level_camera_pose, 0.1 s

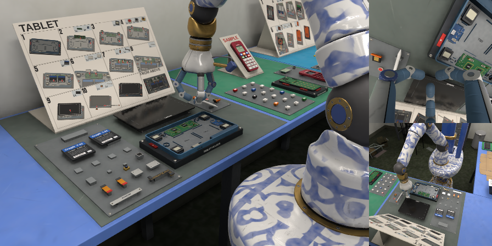R 28 372 878, -8 100 -5, -78 -9 -63, 23, tips 0 -21 133, 16 10 133, -16 9 132. Base. Camera 419, 0 45 89, 100 1 0
R507593469492600495422491437023t500500500i500500500m500500500 B500500500

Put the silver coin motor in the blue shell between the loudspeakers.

R512594483495600498424495435016t500503497i493496496m506496496
